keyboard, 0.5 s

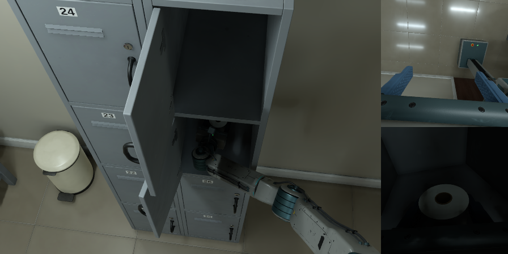R 56 1444 840, 32 28 91, 94 0 -33, 71. L -41 743 -558, 0 100 0, 14 0 99, 110. Camera 1477, -3 87 49, 100 4 0

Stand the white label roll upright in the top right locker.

R> a2 r17 s5 x10
